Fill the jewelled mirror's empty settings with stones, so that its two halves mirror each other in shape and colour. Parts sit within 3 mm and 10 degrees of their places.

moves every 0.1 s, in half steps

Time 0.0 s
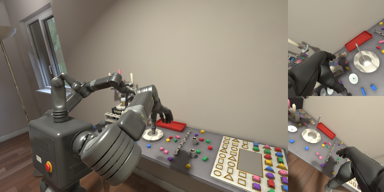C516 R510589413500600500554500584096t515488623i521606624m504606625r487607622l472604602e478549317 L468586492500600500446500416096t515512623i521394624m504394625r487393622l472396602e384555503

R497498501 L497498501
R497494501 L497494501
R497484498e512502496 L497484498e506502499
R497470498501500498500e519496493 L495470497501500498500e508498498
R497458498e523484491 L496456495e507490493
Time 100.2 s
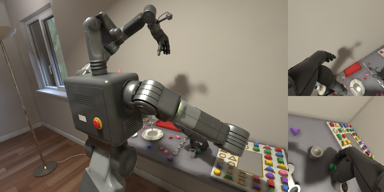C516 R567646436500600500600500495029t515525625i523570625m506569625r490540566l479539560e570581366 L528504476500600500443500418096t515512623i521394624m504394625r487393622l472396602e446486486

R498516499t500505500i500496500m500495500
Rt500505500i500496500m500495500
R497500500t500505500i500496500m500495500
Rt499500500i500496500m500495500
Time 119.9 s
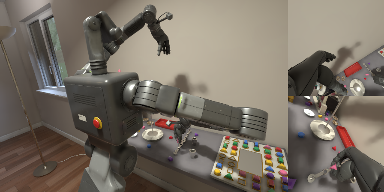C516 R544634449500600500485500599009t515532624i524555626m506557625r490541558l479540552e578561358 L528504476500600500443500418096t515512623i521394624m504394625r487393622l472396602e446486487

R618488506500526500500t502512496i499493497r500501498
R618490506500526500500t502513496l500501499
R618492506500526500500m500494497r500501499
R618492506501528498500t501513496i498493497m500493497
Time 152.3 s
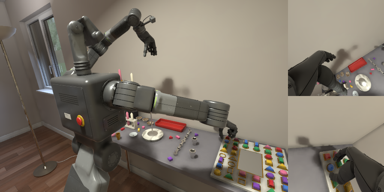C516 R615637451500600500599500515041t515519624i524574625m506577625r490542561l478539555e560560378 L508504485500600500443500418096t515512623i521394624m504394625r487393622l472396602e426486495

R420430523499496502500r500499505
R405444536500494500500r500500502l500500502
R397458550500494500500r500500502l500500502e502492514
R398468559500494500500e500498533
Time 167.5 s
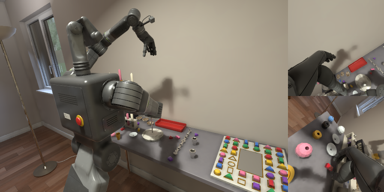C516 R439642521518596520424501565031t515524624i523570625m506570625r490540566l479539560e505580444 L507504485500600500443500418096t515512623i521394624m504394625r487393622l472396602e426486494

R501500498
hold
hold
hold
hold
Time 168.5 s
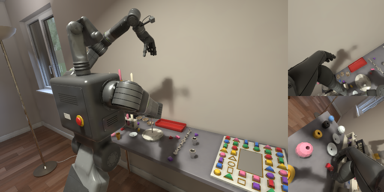C516 R439642521518596521424500565031t515524624i523570625m506570625r490540566l479539560e505580444 L507504485500600500443500418096t515512623i521394624m504394625r487393622l472396602e426486494

R503518500t500505500i500496500m500496500e492516491
R501524498i500496500m500496500e487524488
R500520497t500504500i500496500m500496500e487524488
R500510497t500504500i500496500m500496500
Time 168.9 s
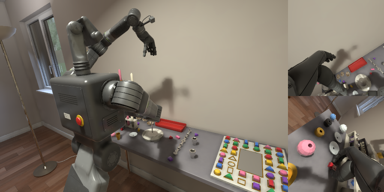C516 R440646521518596521424500565022t515529624i523566625m506566625r490540566l479539560e504584442 L507504485500600500443500418096t515512623i521394624m504394625r487393622l472396602e426486494

Rt500504500i500496500m500496500
Rt500504500i500496500m500495500
Rt500504500i500496500m500495500
Rt500504500i500495500m500495500
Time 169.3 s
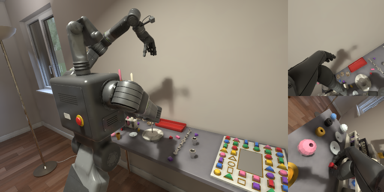C516 R440647521518596521424500565013t515532625i524561625m506561625r490540566l479539560e503585442 L507504485500600500443500418096t515512623i521394624m504394625r487393622l472396602e426486494

Rt500503499i500499499m500499499
Rt501509497i499497498m500498498r500500498l500500498
R501496498t501514495i499495498m500495497r500500497
R502476497t501514495i499494498r500500497l501500497
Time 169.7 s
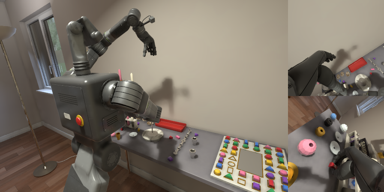C516 R440647521518596521424500565011t515534624i524561625m506560625r490540564l479539558e503584442 L507504485500600500443500418096t515512623i521394624m504394625r487393622l472396602e426486494

R506454492i499493498m500493497r500500497
R524444478t501512496r500500497l501500497
R547452460i499492498r500500497
R570468440500498500500r500500497l500500498
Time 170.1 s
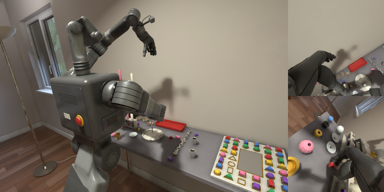C516 R443639519518596521424500565011t515535624i524561625m507560625r490540561l479539555e511582440 L507504485500600500443500418096t515512623i521394624m504394625r487393622l472396602e426486494

R583478430r500501497l500500498
R592486424
R592490424r500501498l500501498
R592492421498498499500e588482423
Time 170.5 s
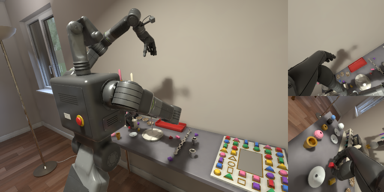C516 R461635504517596522423499564011t515535624i524560625m507560625r491541558l479540553e530582427 L507504485500600500443500418096t515512623i521394624m504394625r487393622l472396602e426486494

R592494421e586476419
R591494423r499501499l500501499e579472415
R591496423
R592494424500498500500
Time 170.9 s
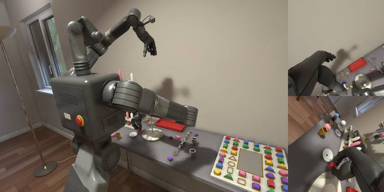C516 R479634489518596522423500563011t515535624i524560625m507560625r490542557l478541551e545577410 L507504485500600500443500418096t515512623i521394624m504394625r487393622l472396602e426486494

R591496423r500502499l500501499
R589496425
R589496425498498499500
R592498424
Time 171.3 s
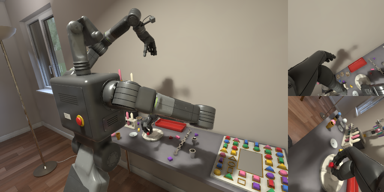C516 R497634474517596522422500562011t515535624i524560625m507560625r490543556l478542551e556570390 L508504485500600500443500418096t515512623i521394624m504394625r487393622l472396602e426486494

R589496425
R589496425
R589496425500498500500
R589496425
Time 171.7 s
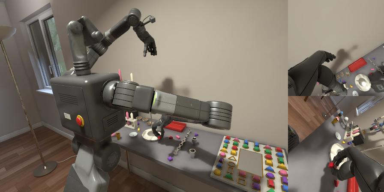C516 R515633459517596522421500562011t515535624i524560625m507560625r490543556l478542550e560559371 L508504485500600500443500418096t515512623i521394624m504394625r487393622l472396602e426486495

R589496425
R589498425498498499500
R590496427
R589496425
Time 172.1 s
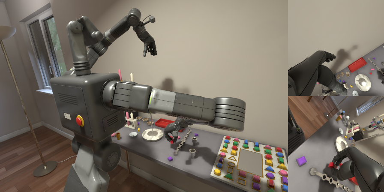C516 R533633444517596522421500561011t515535624i524560625m507560625r490543556l478542550e558551354 L508504485500600500443500418096t515512623i521394624m504394625r487393622l472396602e426486495

R589496425500498500500
R589498425
R591496426
R589496425498498499500t502512496
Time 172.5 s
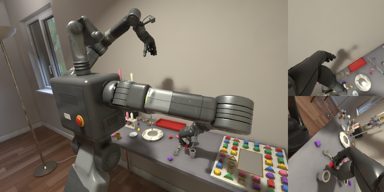C516 R551633429517596523420500560011t515535624i524560625m507560625r490543556l478542550e554545342 L507504484500600500443500418096t515512623i521394624m504394625r487393622l472396602e426486495

R589496425
R588498426500498500500
R590498427500498500500
R592500424
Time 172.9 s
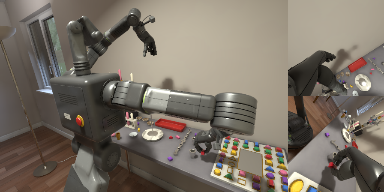C516 R567632417516596523420500560011t516534624i524560625m507560625r490543556l478542550e552542337 L507504484500600500443500418096t515512623i521394624m504394625r487393622l472396602e426486495

R592500424498498499500
R588504426
R578508436500498500500
R550508457
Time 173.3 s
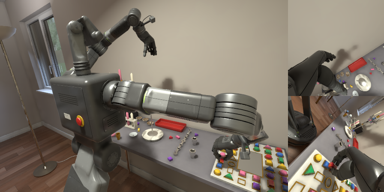C516 R586633400516596523419499559011t516534624i524560625m507560625r490543556l478542550e552543338 L507504484500600500443500418096t515512623i521394624m504394625r487393622l472396602e426486495

R522502481
hold
hold
hold
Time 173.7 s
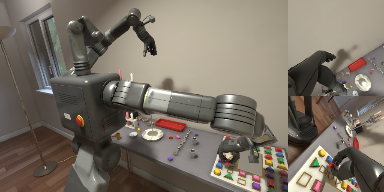C516 R589634398516596523419499558011t516534624i524560625m507560625r490543556l478542550e553544339 L507504485500600500443500418096t515512623i521394624m504394625r487393622l472396602e426486495

R497498500498500499500
R498500499
R509512492
R518524483
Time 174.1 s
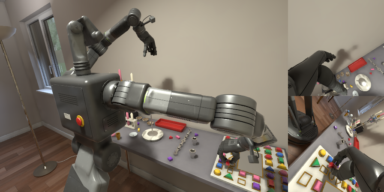C516 R590635397516596522419500558011t516534624i524560625m507560625r490543556l478542550e553544339 L507504484500600500443500418096t515512623i521394624m504394625r487393622l472396602e426486495

R515520486
hold
hold
R497496500
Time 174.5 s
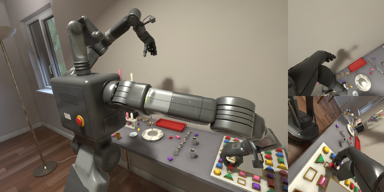C516 R592638396516596522419500558011t516534624i524560625m507560625r490543556l478542550e554546341 L508504485500600500443500418096t515512623i521394624m504394625r487393622l472396602e426486495

hold
hold
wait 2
R498498503
hold
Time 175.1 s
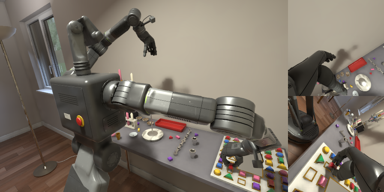C516 R592638396516596522419500558011t516534624i524560625m507560625r490543556l478542550e554546341 L507504485500600500443500418096t515512623i521394624m504394625r487393622l472396602e426486495

R496496502
R497496500
hold
R497504500
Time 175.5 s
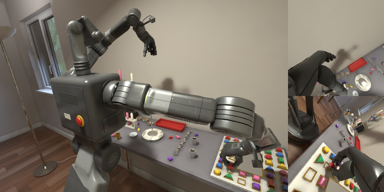C516 R592638396516596522419500558011t516534624i524560625m507560625r490543556l478542550e554546341 L507504485500600500443500418096t515512623i521394624m504394625r487393622l472396602e426486495

R496516502500502500500
R496524502
R496524502
R497516500
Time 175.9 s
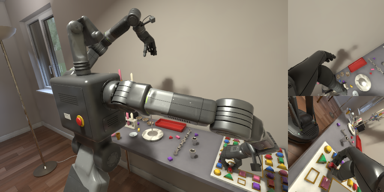C516 R592642396516596522419500559011t516534624i524560625m507560625r490543556l478542550e554548342 L507504485500600500443500418096t515512623i521394624m504394625r487393622l472396602e426486495

hold
R497500500
hold
R497498500
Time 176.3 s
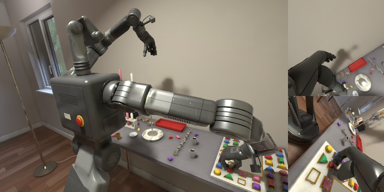C516 R592643396516596522419500559011t516534624i524560625m507560625r490543556l478542550e554549343 L507504485500600500443500418096t515512623i521394624m504394625r487393622l472396602e426486495

Rt502509498i499494498m499496499
Rt501503499i500498499m500499499
R497498500t500499500i500501500m500501500
Ri500502500
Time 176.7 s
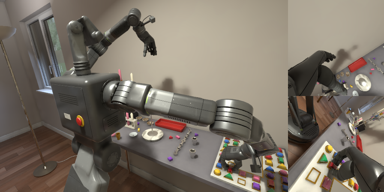C516 R592643396516596522419500559013t516532624i524561625m507561625r490543556l478542550e554549343 L507504485500600500443500418096t515512623i521394624m504394625r487393622l472396602e426486495

Rt500499500i500502500m500502500
Rt500498500i500502500m500503500
Rt500494500i500506500m500506500r500499501l500499501
Rt500489500i500510500m500510500r500499502l501497503
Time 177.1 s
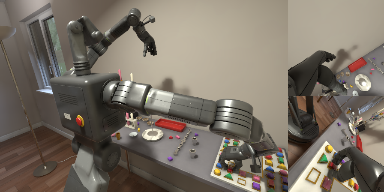C516 R592643396516596522419500559019t516530624i524565625m507564625r490543556l478542551e554549343 L507504485500600500443500418096t515512623i521394624m504394625r487393622l472396602e426486495

R497494500m500509500r500498506l500499504
R496476502r500499504l501498504
R492456504500502500500t499498500r500499507l501499505
R474450511499506502500r500499505
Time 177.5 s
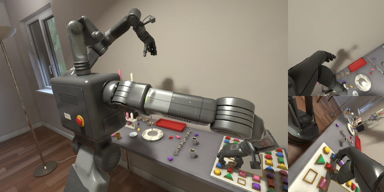C516 R591638397516596522420500560037t515521624i524573625m507573625r490541563l479539557e554547341 L508504485500600500443500418096t515512623i521394624m504394625r487393622l472396602e426486495

R453462520498510503500r500499503l500501503
R426476532494514505500r500500502l500500502
R410488540492518507500
R399494544491518508500
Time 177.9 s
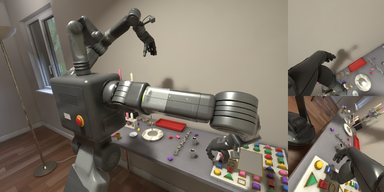C516 R577635403515598516426500567037t515521624i524573625m507573625r490540566l479539559e551541335 L507504484500600500443500418096t515512623i521394624m504394625r487393622l472396602e426486495

R394496545491518508500
R392494547493520510500
R394496545493520510500
R396498545493520510500
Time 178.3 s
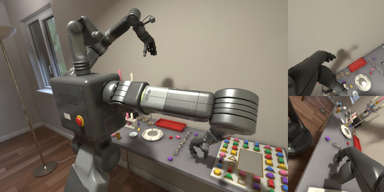C516 R557634411511599509435500576037t515521624i524573625m507573625r490540566l479539560e550539333 L507504484500600500443500418096t515512623i521394624m504394625r487393622l472396602e426486495

R394498548493520510500
R394500548494520511500
R395506546494520511500
R399514544494520511500
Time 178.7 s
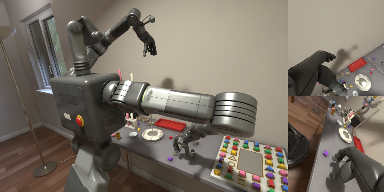C516 R536635420505600504446500584037t515521624i524573625m507573625r490540566l479539560e551542335 L507504484500600500443500418096t515512623i521394624m504394625r487393622l472396602e426486495

R407522540494518508500
R429532531495516506500
R452536521497512508500e512534531
R476526509
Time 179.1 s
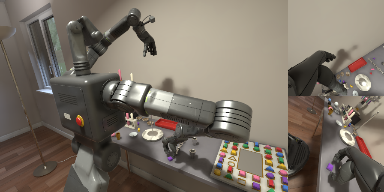C516 R523642425500600501454499589037t515521624i524573625m507573625r490540566l479539560e554550342 L507504485500600500443500418096t515512623i521394624m504394625r487393622l472396602e426486495

hold
hold
hold
R500510500498502499500t500503500i499497500m500498500
R500522500t500505500i499495500m500496500
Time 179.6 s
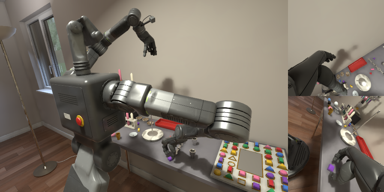C516 R523642425500600501454499589037t515521624i524573625m507573625r490540566l479539560e554551343 L507504484500600500443500418096t515512623i521394624m504394625r487393622l472396602e426486495

R498526499498500499500i500495500
R498522499t500504500i500495500m500496500
Rt500504500i500495500m500496500
Rt500504500i500495500m500496500
